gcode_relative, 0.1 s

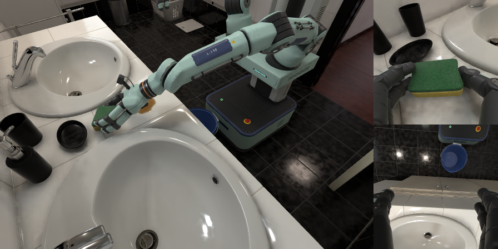R 571 -249 1010, 0 0 -100, 0 100 0, 152, tips 0 -92 177, 15 90 178, -15 90 178. L 986 113 830, 76 -41 -50, -52 -84 -11, 79, tips 0 52 177, 15 -47 178, -15 -52 178. Camera 1015 682 1353, -34 -54 -77, -83 56 -3

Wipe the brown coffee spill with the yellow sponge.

T2 G91 G1 X0.0 Y0.0 Z0.0 A0.0 B0.0 C0.0 S63.1
T2 M100 (thumb) 0.0 2.3 0.1
T2 M100 (middle) 0.0 -2.3 0.1
